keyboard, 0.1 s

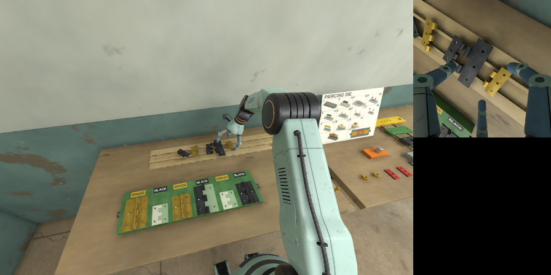R 118 628 578, -33 94 -7, 92 34 19, 102, tips 0 -60 147, 51 29 147, -51 29 147. Base. Head -12 46. Camera 1538, 0 72 70, 100 0 0

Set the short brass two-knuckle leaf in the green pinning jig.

> f4 w1
